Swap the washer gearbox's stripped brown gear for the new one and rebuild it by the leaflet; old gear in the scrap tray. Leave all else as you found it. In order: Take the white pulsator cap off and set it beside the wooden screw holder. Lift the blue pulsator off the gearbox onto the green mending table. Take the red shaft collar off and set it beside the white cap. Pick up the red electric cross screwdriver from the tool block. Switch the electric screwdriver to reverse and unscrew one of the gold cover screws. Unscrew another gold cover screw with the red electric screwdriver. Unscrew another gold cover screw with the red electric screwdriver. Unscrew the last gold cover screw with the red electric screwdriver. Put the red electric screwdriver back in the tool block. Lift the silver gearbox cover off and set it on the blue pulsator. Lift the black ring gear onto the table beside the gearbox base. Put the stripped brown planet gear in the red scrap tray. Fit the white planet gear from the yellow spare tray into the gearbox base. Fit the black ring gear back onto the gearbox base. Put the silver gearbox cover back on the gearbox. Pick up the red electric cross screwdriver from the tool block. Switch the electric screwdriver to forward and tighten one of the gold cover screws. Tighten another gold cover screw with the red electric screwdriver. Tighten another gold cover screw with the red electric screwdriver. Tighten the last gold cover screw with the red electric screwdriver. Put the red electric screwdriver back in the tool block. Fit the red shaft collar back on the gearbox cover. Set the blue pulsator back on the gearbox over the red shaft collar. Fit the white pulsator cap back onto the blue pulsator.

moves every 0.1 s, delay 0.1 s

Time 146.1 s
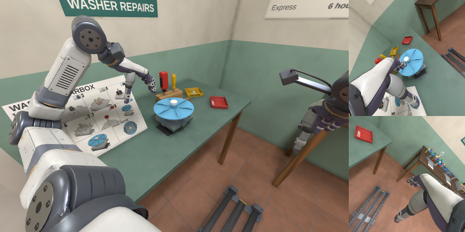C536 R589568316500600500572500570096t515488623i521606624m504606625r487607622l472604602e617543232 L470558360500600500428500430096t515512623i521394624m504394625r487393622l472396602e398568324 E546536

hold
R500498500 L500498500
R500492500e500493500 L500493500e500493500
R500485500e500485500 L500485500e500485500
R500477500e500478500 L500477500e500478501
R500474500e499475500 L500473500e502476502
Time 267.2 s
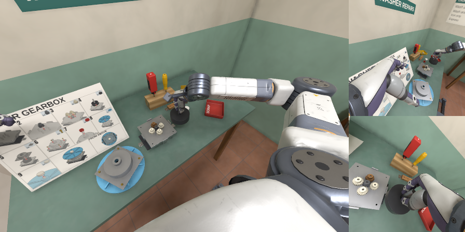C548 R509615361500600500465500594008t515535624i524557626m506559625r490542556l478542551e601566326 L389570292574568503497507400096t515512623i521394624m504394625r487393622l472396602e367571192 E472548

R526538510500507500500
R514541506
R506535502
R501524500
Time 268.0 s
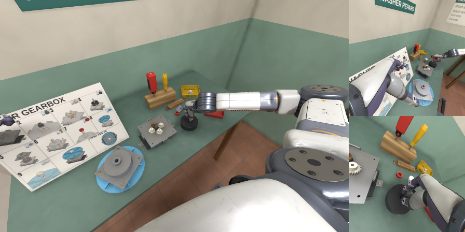C548 R521635366500600500475500597008t515535624i524557626m506559625r490542556l478542551e607568321 L389570292574568502497507400096t515512623i521394624m504394625r487393622l472396602e367571192 E472548

hold
R500500500
hold
hold
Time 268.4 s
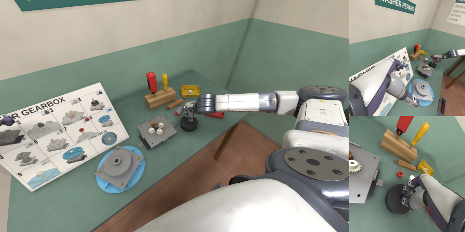C548 R521637366500600500475500597008t515535624i524557626m506559625r490542556l478542551e606569321 L389570292574568502497507400096t515512623i521394624m504394625r487393622l472396602e367571192 E472548

R500500500500501500500t502510497i499495498m500495498r500501500
R500500500500502500500t500503499i500498499m500498499r500501500
R500500500500501500500t500499500i500501500m500501500r500499500
R500499500500499500500t500497500i500503500m500503500r500499500
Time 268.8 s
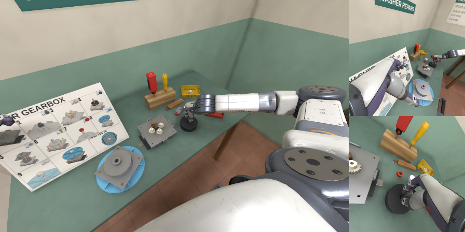C548 R521637366500600500476500597009t515534625i524557626m506559625r490543556l478542551e606569321 L389570292574568502497507400096t515512623i521394624m504394625r487393622l472396602e367571192 E472548

R500496500t500495500i500505500m500505500
R500489500t500489500i500513500m500511500r500499504l501498504
R500474500t500492500i499511500m500508500l500499503
R499460499i499506500r500499507l501498506
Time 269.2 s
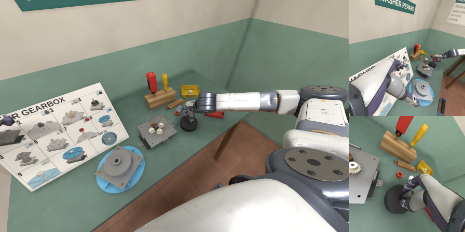C548 R521634366500600500475500597025t515527625i524566626m506567625r490541558l478541553e607568321 L389570292574568502497507400096t515512623i521394624m504394625r487393622l472396602e367571192 E472548

R491457496500496500500l500499503
R483464493500492500500t500502500i500498500m500498500r500500504l500500503
R474478490500486500500i500498500r500500502l500500502
R469491489500481500500r500500502
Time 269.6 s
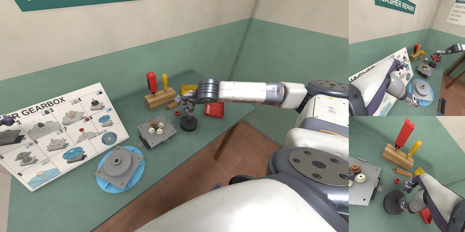C548 R517619364500600500469500595029t515525625i524569626m506569625r490541564l478540557e607565321 L389570292574568502497507400096t515512623i521394624m504394625r487393622l472396602e367571192 E472548

R465499487500478500500e484502513
R464501486500478500500l501500501
R463501485500479500500r500500501
R463502485499479500500
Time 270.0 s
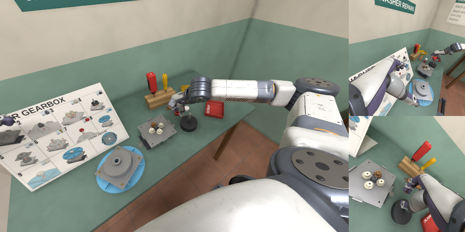C548 R503618359500600500443500582026t515526625i523567626m506568625r490541566l478539559e601566326 L389570292574568502497507400096t515512623i521394624m504394625r487393622l472396602e367571192 E472548

R462502486500479500500
R463501486500479500500
R465501486500480501500
R470501488500482501500
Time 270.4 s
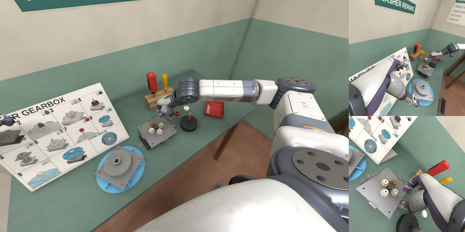C548 R489619353500600500422500563026t515526625i523567626m506568625r490541566l479540559e593569332 L389570292574568502497507400096t515512623i521394624m504394625r487393622l472396602e367571192 E472548

R481501493500489500500
R492500497
hold
hold
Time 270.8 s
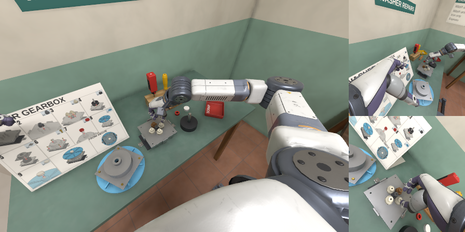C548 R483619351501600500415500552026t515526625i523567626m506568625r490541566l479540559e587570335 L389570292574568502497507400096t515512623i521394624m504394625r487393622l472396602e367571192 E472548

hold
hold
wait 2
R498502501500492500500e500496501
R495503502500484500500
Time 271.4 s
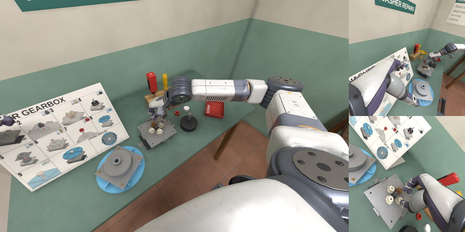C548 R482619351500600500415500552026t515526625i523567626m506568625r490541566l479540559e587570335 L389570292574568502497507400096t515512623i521394624m504394625r487393622l472396602e367571192 E472548

R493504504500480500500
R493503504500479500500
R493504504500479501500
R493503504500479501500
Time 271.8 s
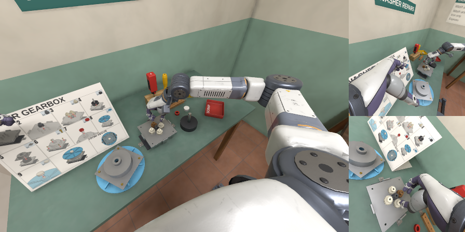C548 R480621352501600500404500528026t515526625i523567626m506568625r490541566l479540559e585569336 L389570292574568502497507400096t515512623i521394624m504394625r487393622l472396602e367571192 E472548

R493504503500480501500
R493503503500480500500
R494504504500480500500
R494504504500479500500
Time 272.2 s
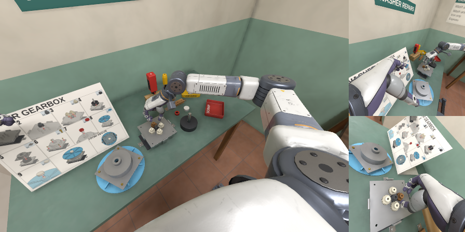C548 R477622353500600500400500501026t515526625i523567626m506568625r490541566l479540559e582570337 L389570292574568502497507400096t515512623i521394624m504394625r487393622l472396602e367571192 E472548

R494505503500479500500
R495506502500480500500e484504505
R496511503500485500500e486504504
R496516503500490500500t500506500i500494500m500495500
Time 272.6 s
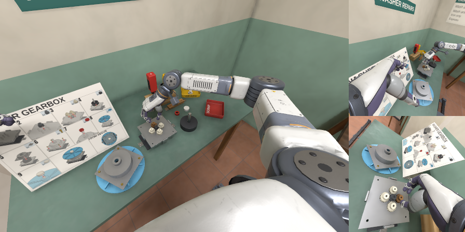C548 R475624355500600500403500474026t515526625i523567626m506568625r490541566l479540559e576572339 L389570292574568502497507400096t515512623i521394624m504394625r487393622l472396602e367571192 E472548

R498522501
R499522500t500506500i500494500m500495500
R500516500t500505500i500494500m500495500
Rt500505500i500494500m500495500
